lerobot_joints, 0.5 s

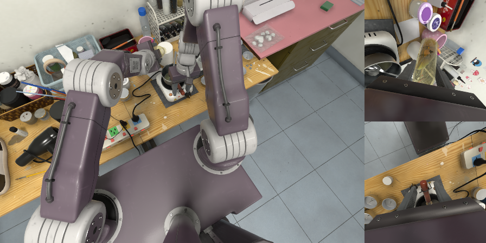R joints 15 39 121 18 22 -22, 381 -242 117, 2 11 -99, 15 98 11, 50. L joints -39 63 75 5 -10 -70, 582 -228 167, 62 -48 -62, 70 -3 71, 53. Torso joints 683. Camera -7 -31 820, 34 -19 -92, -49 -87 0
{"right_j1.pos": 14.6, "right_j2.pos": 38.9, "right_j3.pos": 120.5, "right_j4.pos": 17.6, "right_j5.pos": 22.0, "right_j6.pos": -22.4, "right_grip.pos": 46, "left_j1.pos": -38.8, "left_j2.pos": 63.4, "left_j3.pos": 75.4, "left_j4.pos": 4.6, "left_j5.pos": -10.4, "left_j6.pos": -69.8, "left_grip.pos": 48, "t1.pos": 683.0}

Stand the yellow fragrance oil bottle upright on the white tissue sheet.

{"right_j1.pos": 16.3, "right_j2.pos": 31.6, "right_j3.pos": 121.2, "right_j4.pos": 13.7, "right_j5.pos": 28.5, "right_j6.pos": -19.8, "right_grip.pos": 46, "left_j1.pos": -37.4, "left_j2.pos": 65.8, "left_j3.pos": 65.7, "left_j4.pos": -1.2, "left_j5.pos": 3.5, "left_j6.pos": -45.1, "left_grip.pos": 39, "t1.pos": 683.1}
